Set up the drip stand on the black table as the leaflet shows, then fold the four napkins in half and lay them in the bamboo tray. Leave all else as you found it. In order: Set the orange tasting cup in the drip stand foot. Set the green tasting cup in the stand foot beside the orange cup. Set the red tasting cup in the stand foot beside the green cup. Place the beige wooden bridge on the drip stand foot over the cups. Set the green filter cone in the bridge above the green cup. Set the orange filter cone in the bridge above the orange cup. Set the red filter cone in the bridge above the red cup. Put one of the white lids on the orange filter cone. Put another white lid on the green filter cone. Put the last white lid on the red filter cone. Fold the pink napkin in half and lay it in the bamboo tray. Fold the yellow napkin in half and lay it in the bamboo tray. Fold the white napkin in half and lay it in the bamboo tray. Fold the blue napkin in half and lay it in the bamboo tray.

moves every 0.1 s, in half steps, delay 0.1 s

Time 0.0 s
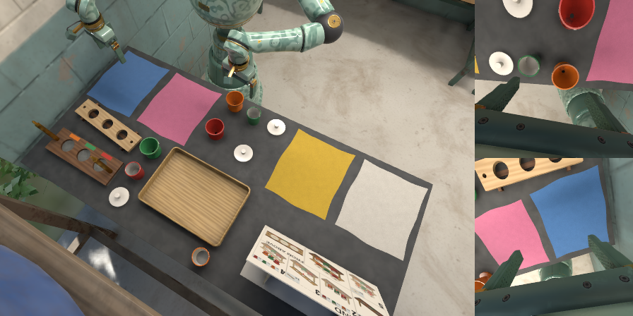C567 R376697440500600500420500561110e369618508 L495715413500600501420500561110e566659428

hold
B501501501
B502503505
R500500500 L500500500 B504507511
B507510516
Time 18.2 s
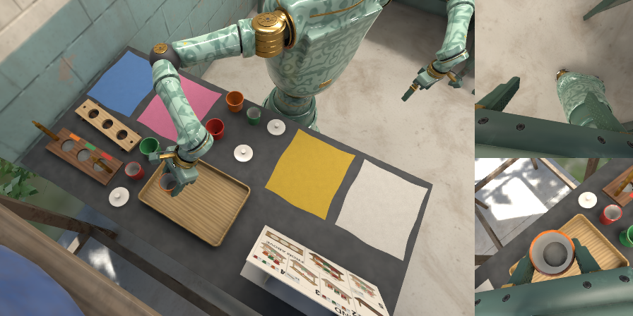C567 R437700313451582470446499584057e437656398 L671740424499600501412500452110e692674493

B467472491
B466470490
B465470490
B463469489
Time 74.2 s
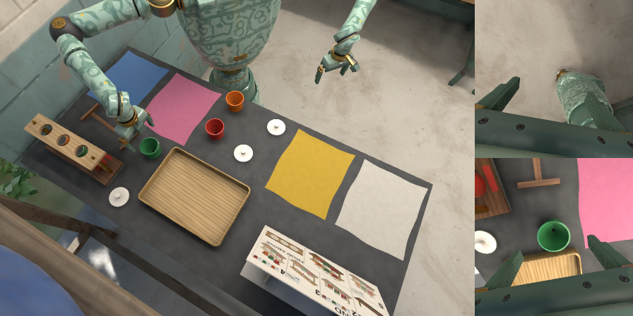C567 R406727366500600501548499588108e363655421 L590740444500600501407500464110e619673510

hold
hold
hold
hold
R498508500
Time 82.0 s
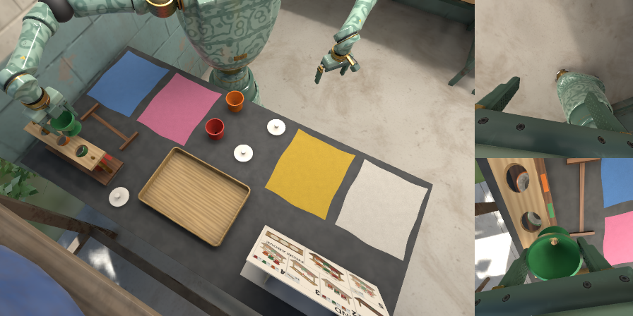C567 R345701365501600500548499588076e357645436 L590740444500600501407500464110e619673510

R439516474
R457522482
R476528491
R490516496
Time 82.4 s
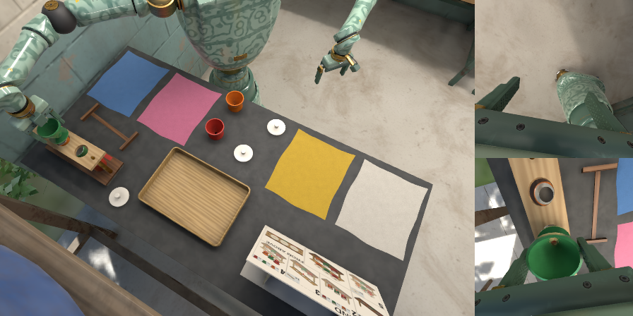C567 R335706361500600500548500588076e359648430 L590740444500600501407500464110e619673510

R498504498
R502498500500500500497
hold
hold
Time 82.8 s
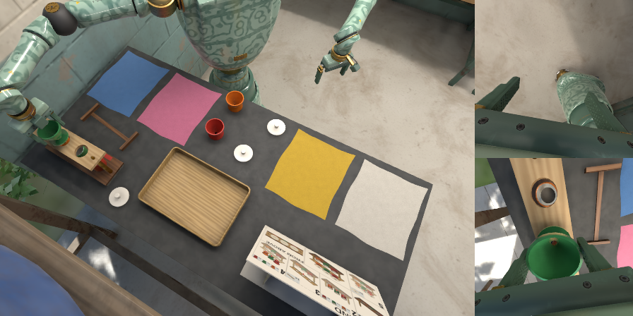C567 R335706361500600500548500588076e359649429 L590740444500600501407500464110e619673510

hold
R500502500
R502506500498502500500
R502510502
R502508502
R500506502
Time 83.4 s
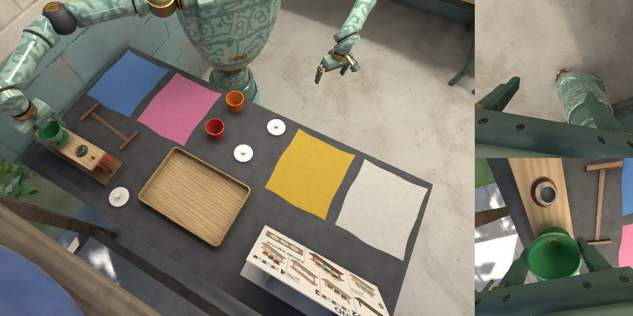C567 R335708361500600499549500587076e359648430 L590740444500600501407500464110e619673510

R500506500
R500506500
R500506500
R500506502
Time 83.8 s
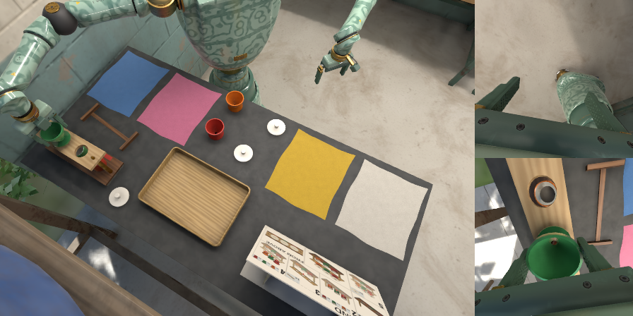C567 R335710361500600499549500587076e359649429 L590740444500600501407500464110e619673510

R500506502
R500506502
R500506500
R500506500
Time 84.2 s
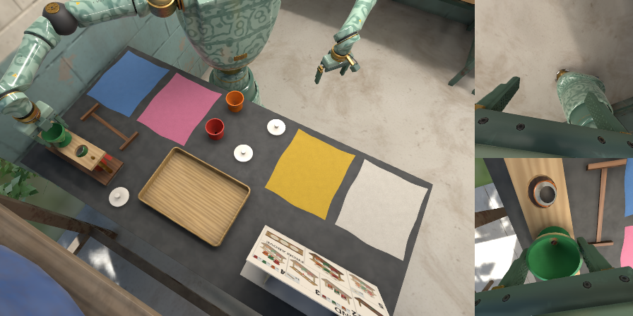C567 R335712361500600499549500587076e359649429 L590740444500600501407500464110e619673510

R500506500
R500498500
hold
hold
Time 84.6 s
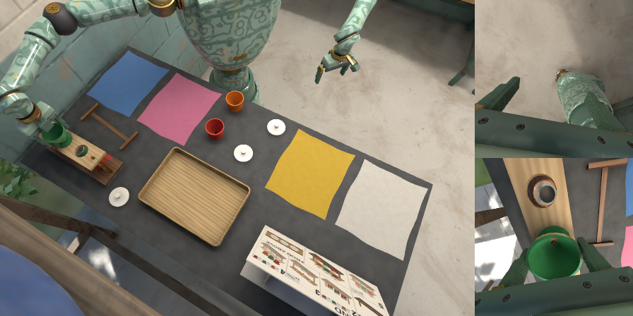C567 R335712361500600499549500587076e359649429 L590740444500600501407500464110e619673510

hold
hold
hold
R500500502500500500523
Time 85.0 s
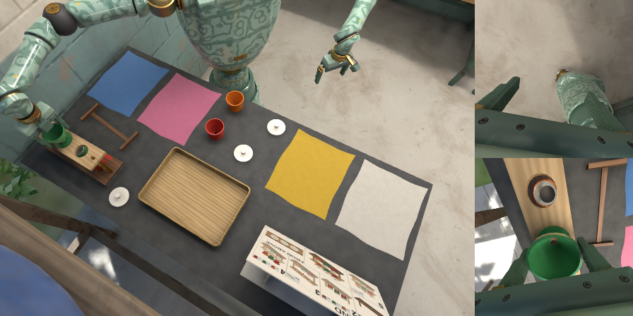C567 R335712361500600499549500587076e359649429 L590740444500600501407500464110e619673510

hold
hold
hold
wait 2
R500492500
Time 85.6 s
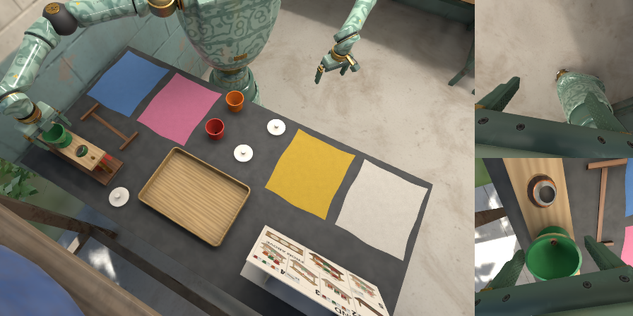C567 R335712361500600499549500587099e359649429 L590740444500600501407500464110e619673510

R500484500502500502500
R500474500
R500466500
R498458500
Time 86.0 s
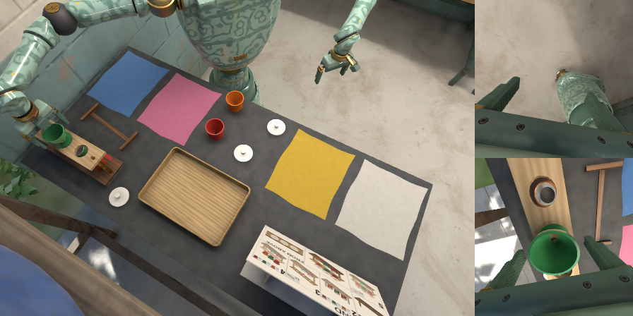C567 R335706361499600500549500587099e359648429 L590740444500600501407500464110e619673510

R500456502
R500472502
R500492500
hold
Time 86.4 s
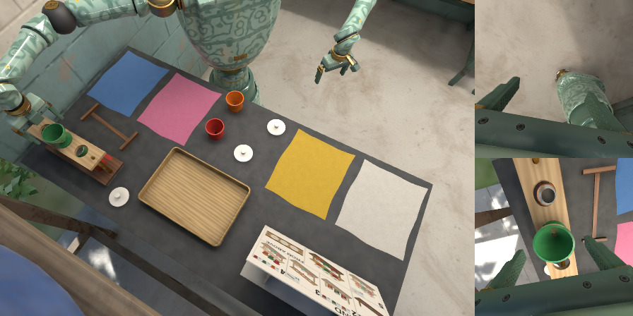C567 R335700361499600500549500587099e359648429 L590740444500600501407500464110e619673510

hold
R518494507
R541490516
R565488525
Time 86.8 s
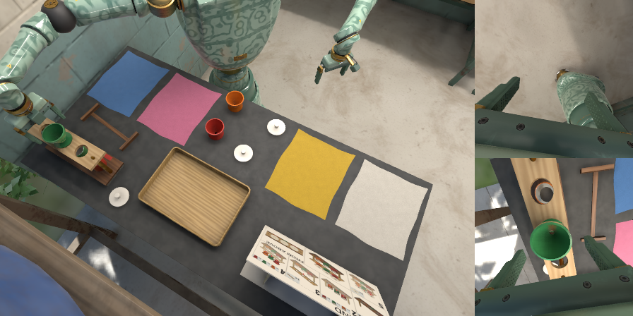C567 R340700362499600500549500587099e358646432 L590740444500600501407500464110e619673510

R583486529
R591490532500498498500e490490540
R593496532500496498500
R593500530500494498500
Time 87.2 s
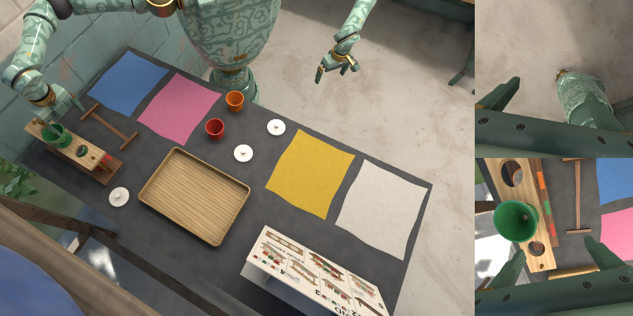C567 R359698369499600500548501588099e356643441 L590740444500600501407500464110e619673510

R591504528502492498500
R593506526502492498500
R593510524500492498500
R595512526500492498500
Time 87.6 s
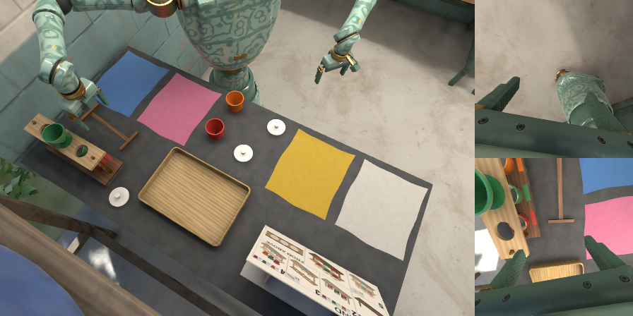C567 R379699374499600500542501591099e355642443 L590740444500600501407500464110e619673510

R595514526500492498500
R593514524500492498500e505518474
R593516524502490498500e507522466
R589516524502490498500e508520462
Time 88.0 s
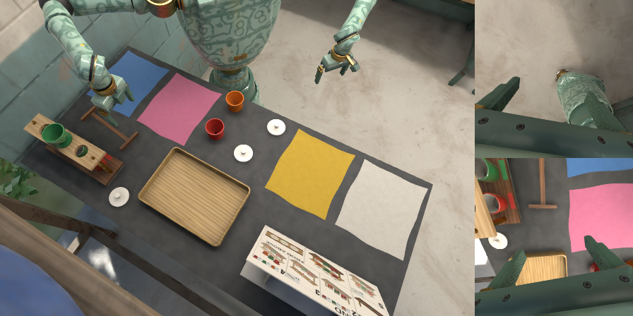C567 R400703380500600500536500593099e356645438 L590740444500600501407500464110e619674510

R591518526500492498500
R591516528500492500500
R589516532500492500500
R587516535500490498500
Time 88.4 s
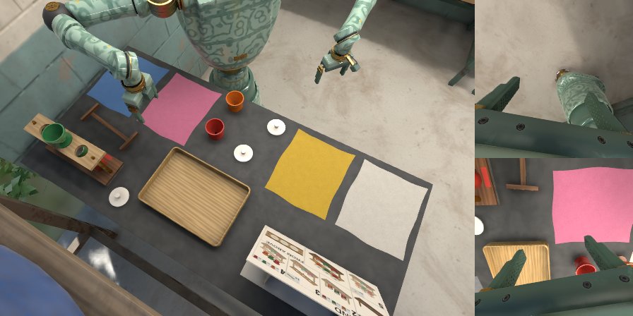C567 R420706386499600500530501595099e360650426 L590740444500600501407500464110e619673510

R585516535500488498500
R586514537500488498500
R586514539502488498500
R586514541502488500500
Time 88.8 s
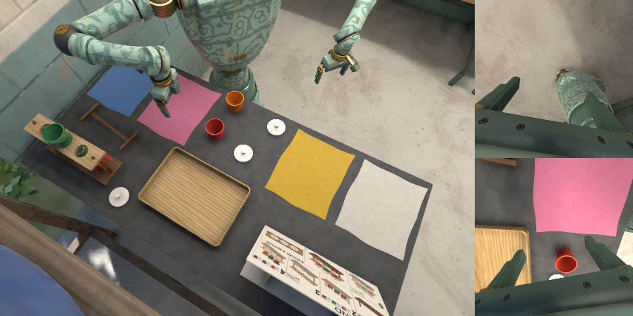C567 R440710394500600500522500598099e369659411 L590740444500600501407500464110e619673510

R584514543500488500500e569536427
R584514543500488500500
R584516543500488500500
R584518545500488498500
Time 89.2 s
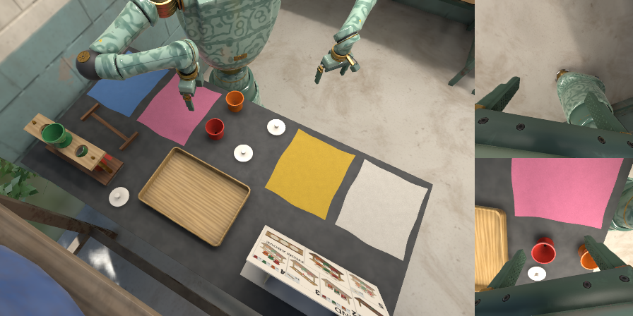C567 R458713404499600500512500599099e387667395 L590740444500600501407500464110e619673510

R584520545500488498500
R580524545500488500500
R580528545502488500504
R576536543502488498500e593528482
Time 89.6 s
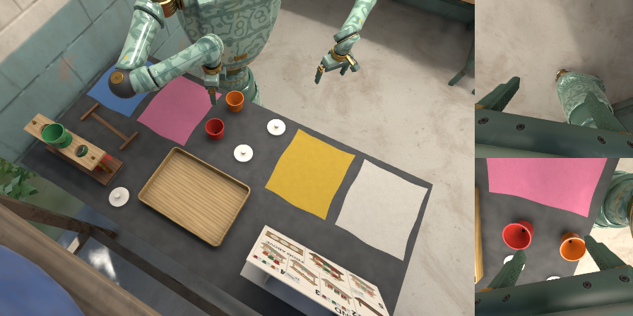C567 R477719414499600500503500600103e411675386 L590740444500600501407500464110e619673510

R568546539500490498503e584522491
R549542530500494498500e562512496
R533534521500496498500e540506496
R516518509e518502499
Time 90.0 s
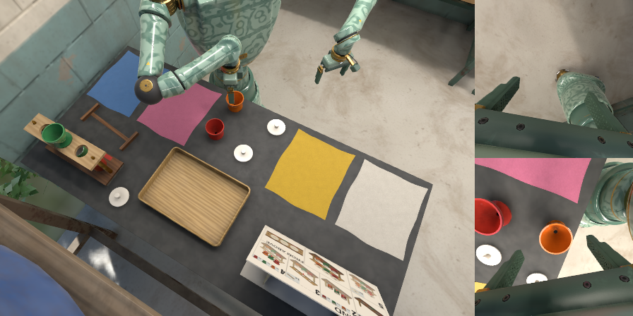C567 R489728420500600500498500600106e426678384 L590740444500600501407500464110e619674510

R504504502
hold
hold
R498508500
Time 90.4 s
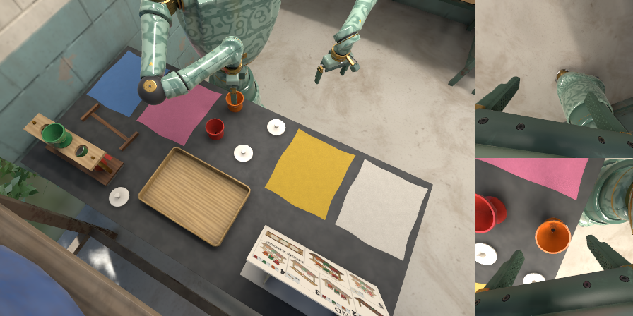C567 R489729421500600500497500600106e427678384 L590740444500600501407500464110e619673510

R498520500500500500497
R500532498e496508502
R500538498e498504500
R500540500e496510504
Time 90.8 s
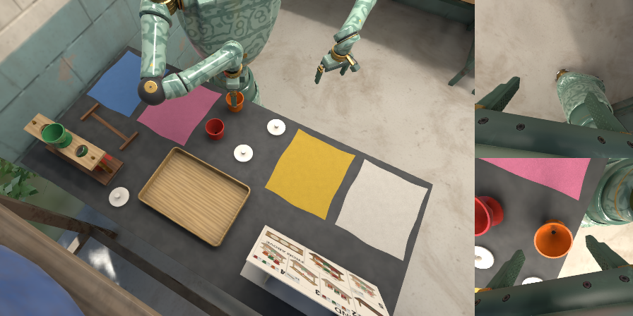C567 R489736420500600500497500600103e426679384 L590740444500600501407500464110e619673510

R500540500502500500500e494516506
R498542500e498512506
R500540500e502506502
R500532500e502506502
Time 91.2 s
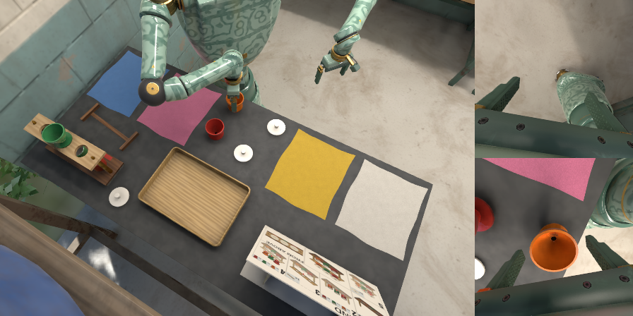C567 R489745420500600501497499600103e426682385 L590740444500600501407500464110e619673510

R500522500
R500512500
hold
hold
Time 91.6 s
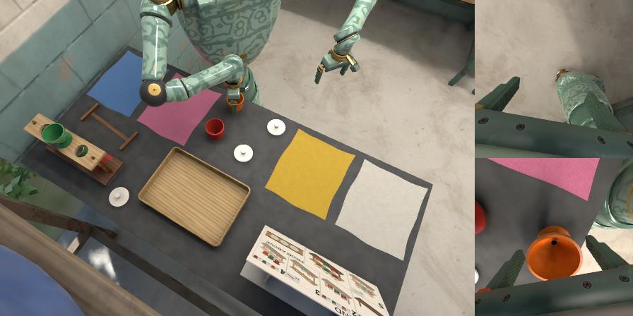C567 R489748420500600501497499600103e426683386 L590740444500600501407500464110e619673510

hold
R498500502500500500497
R498500502500500500497
R500498500500500500497
R500498500
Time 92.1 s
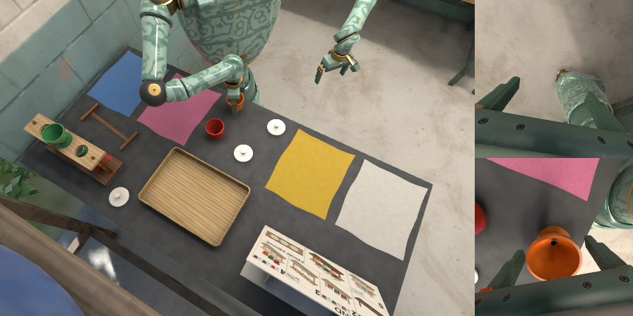C567 R489748420500600501497499600097e426683386 L590740444500600501407500464110e619674510

R500500500500500500497
hold
R500500502500500500497
hold
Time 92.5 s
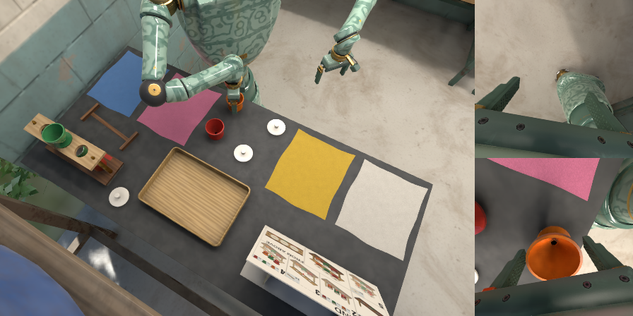C567 R489748420500600501497499600091e426683386 L590740444500600501407500464110e619674510

R498498500500500500497
hold
R500498500500500500497
hold
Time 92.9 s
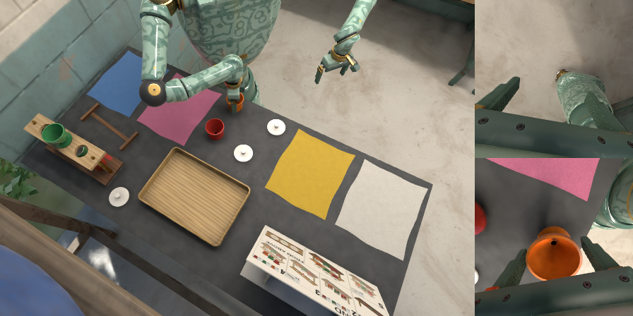C567 R489748420500600501497499600085e426683386 L590740444500600501407500464110e619674510

R500500500498500500497
hold
R500500502500500500497
hold
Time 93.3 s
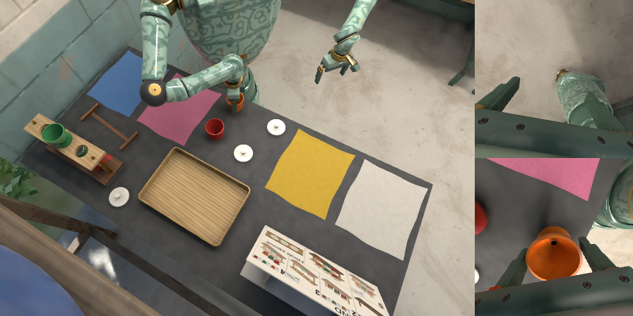C567 R489748420500600500497500600079e426683386 L590740444500600501407500464110e619674510

R500498500500500500497
hold
R498500500500500500497
hold
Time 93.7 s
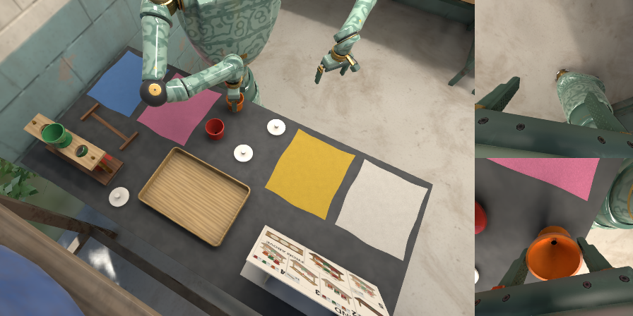C567 R489748420500600500497500600076e426683386 L590740444500600501407500464110e619674510

R500498502500500500497
R500500502500500500497
R500500500500500500497
R500498500500500500497
R500498500500500500497
R500488500500500500497
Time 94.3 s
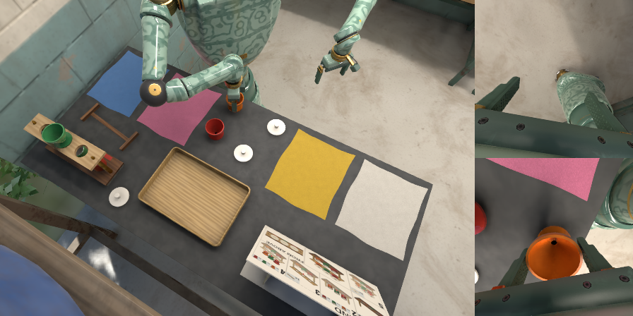C567 R489748420500600500497500600076e426683386 L590740444500600501407500464110e619674510

R500470500500500500497
R500446500500502500497
R498422500500502500497
R493416486500502498497
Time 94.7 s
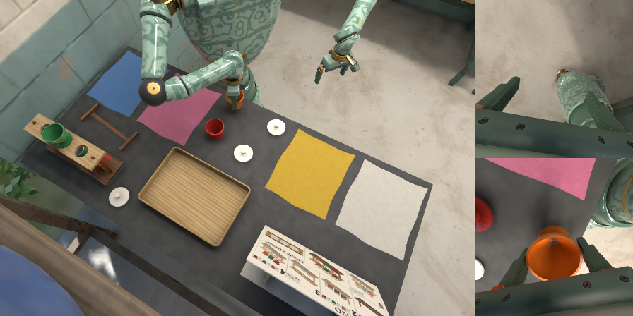C567 R489739420500600500498500600076e427677383 L590740444500600501407500464110e619674510

R483426463500506500497
R472442441500508500500
R463456429500508500500
R457466428500508500500
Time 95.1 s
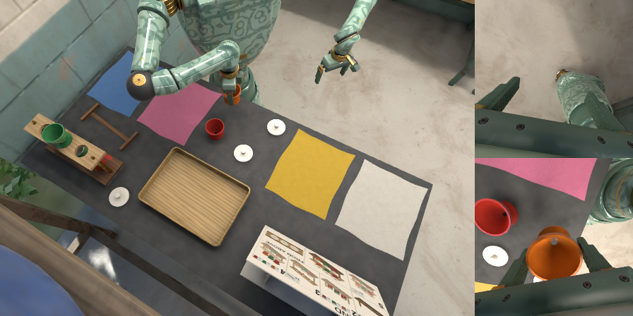C567 R485724410501600501503499600076e415666382 L590740444500600501407500464110e619674510

R449470430498508500500
R439474436498510502500
R430480445500510502500
R424484451500510500500
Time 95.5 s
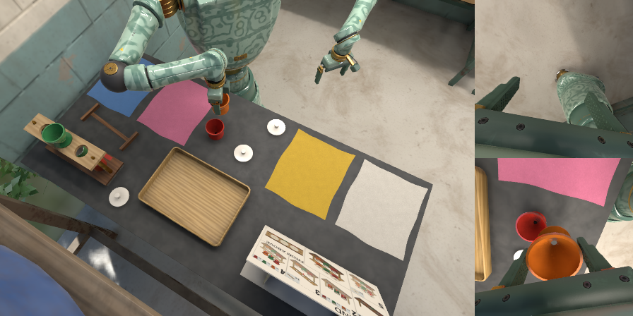C567 R470718394500600500510500599076e398660387 L590740444500600501407500464110e619673510

R420484455498510500500
R420484459498510500500
R418486461500510502500
R417486465500510502500
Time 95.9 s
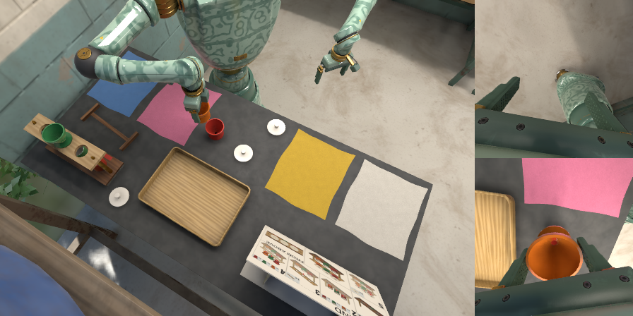C567 R454715386501600500517500598076e381656398 L590740444500600501407500464110e619673510

R415484467500510500500
R413482471500510500500
R411480478500510502500
R411482484500508502500
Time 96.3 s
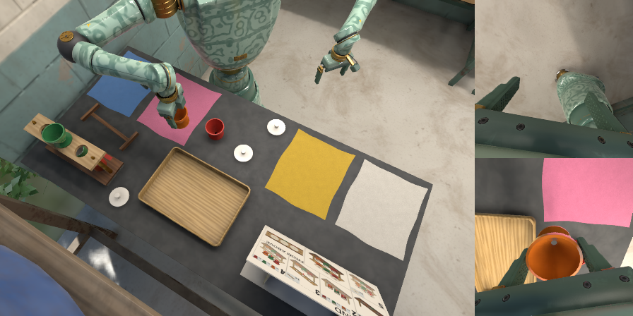C567 R435712379501600500525500597076e368654412 L590740444500600501407500464110e619673510

R411484486500508500500
R410482490500508500500
R410484494500508502500
R432488497498508502500
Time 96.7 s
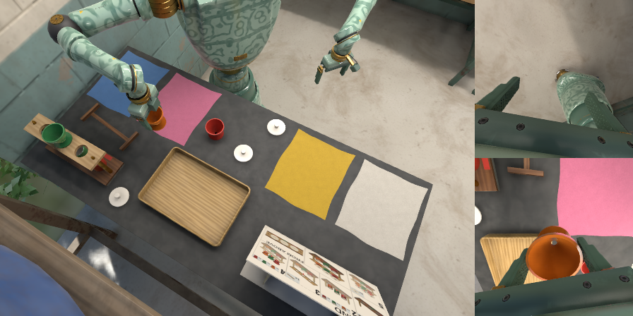C567 R415708376501600500531499595076e360652426 L590740444500600501407500464110e619673510

R470494499
hold
hold
hold
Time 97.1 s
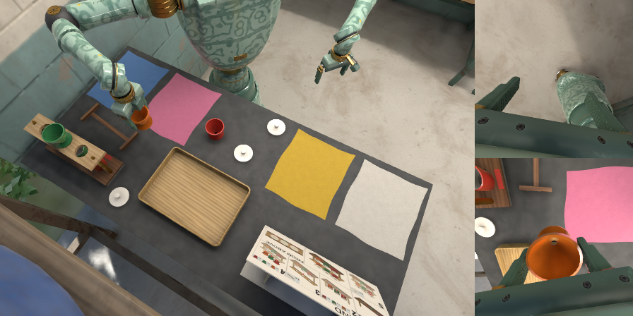C567 R408707376500600500533500594076e359652429 L590740444500600501407500464110e619674510

R460492500500504500500
R420488499500508500500
R406486504500508500500
R406486506500508500500
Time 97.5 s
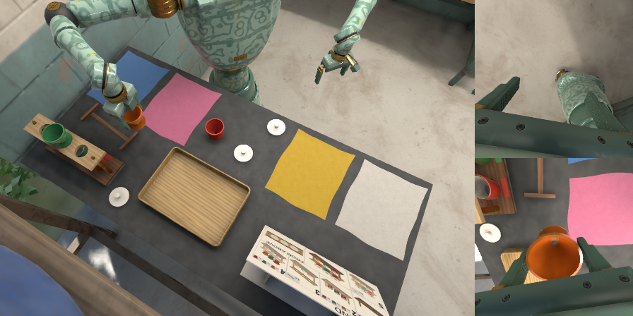C567 R397705376501600500537500593076e356650438 L590740444500600501407500464110e619674510

R408486510500508500500e490500546
R408486514500506502500e490500550
R409488518500506502500e494496542
R409488518500508502500e496494538
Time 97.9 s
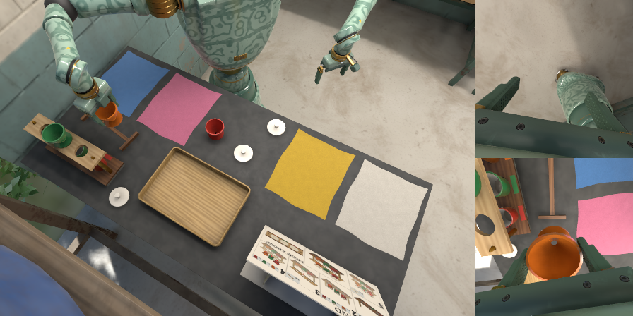C567 R377702378501600500541500591076e354650448 L590740444500600501407500464110e619673510

R411490518500508500500e497492532
R411490518500506500500e499492526
R408492514500506502500e499494522
R408494510500506502500
